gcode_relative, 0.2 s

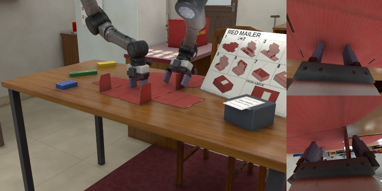R 383 -126 831, -54 -14 -83, 25 -97 0, 94. L 232 -46 815, 0 0 -100, 25 -97 0, 56. Base. Camera -450 -1162 1208, 51 80 -32, 84 -54 -1

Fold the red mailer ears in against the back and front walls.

T1 G91 G1 X0.4 Y-0.6 Z-0.5
T2 G91 G1 X0.0 Y0.0 Z0.0 A0.0 B0.0 C0.0 S56.0
